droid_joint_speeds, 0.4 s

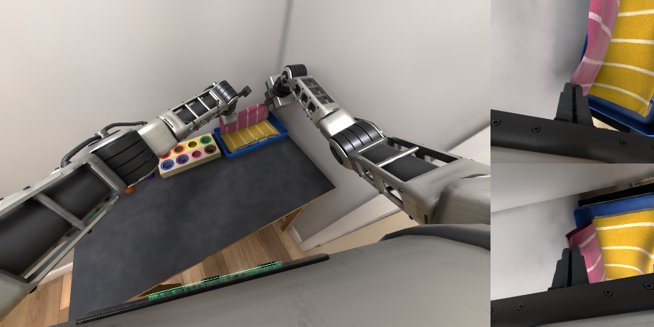R joints 53 16 -27 48 -145 59 -97, 697 -238 886, 57 14 -81, -78 -20 -59, 2. L joints 65 -10 -72 39 28 -60 -23, 650 -49 884, 60 -2 -80, -78 -20 -59, 2. Torso joints 451. Base. Head -12 55. Camera 111 -15 1313, 56 -12 -82, -21 -98 0

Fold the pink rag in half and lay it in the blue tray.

[-0.13, 0.07, 0.00, 0.16, 0.02, 0.04, 0.04, 1.00, -0.08, 0.01, -0.03, 0.10, -0.03, -0.08, 0.07, 0.95, 0.000, 0.000, 0.000, 0.000, 0.00, 0.00]
